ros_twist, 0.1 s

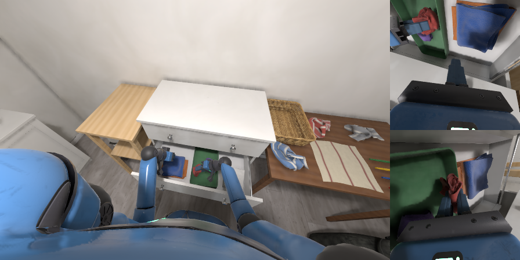R 445 61 90, -2 69 -73, -6 73 68, 15. L 442 222 227, 44 -25 -86, 11 97 -22, 0. Base. Head 11 52. Camera 104 15 959, 61 12 -78, 20 -98 0

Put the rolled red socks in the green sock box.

right_twist: {linear: {x: -0.002, y: 0.000, z: -0.061}, angular: {x: 0.00, y: 0.00, z: 0.00}}
right_gripper: {position: 0.009}
left_twist: {linear: {x: 0.000, y: 0.000, z: 0.000}, angular: {x: 0.00, y: 0.00, z: 0.00}}
left_gripper: {position: 0.000}
cmd_vel: {linear: {x: 0.000, y: 0.000}, angular: {z: 0.00}}
head: {pan: 0.00, tilt: 0.00}
